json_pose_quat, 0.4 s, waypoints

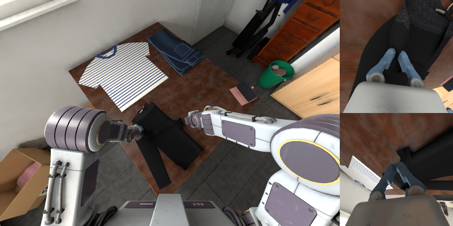R 403 -107 769, 34 10 -93, -91 -23 -36, 0. L 363 178 665, 32 -10 -94, 68 -66 31, 6. Base. Head 0 69. Camera 216 0 1329, 36 0 -93, 0 -100 0
{"right": {"position": [0.403, -0.107, 0.769], "rotation": [0.147, -0.777, 0.603, -0.105], "gripper": 0.000}, "left": {"position": [0.363, 0.178, 0.665], "rotation": [0.115, 0.903, 0.393, 0.130], "gripper": 0.006}, "base": [0.000, 0.000, 0.000], "head": [0.001, 1.200]}

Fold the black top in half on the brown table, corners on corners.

{"right": {"position": [0.426, -0.081, 0.726], "rotation": [0.118, -0.815, 0.568, 0.016], "gripper": 0.039}, "left": {"rotation": [0.116, 0.901, 0.398, 0.132], "gripper": 0.007}, "base": [0.000, 0.000, 0.001], "head": [0.002, 1.200]}
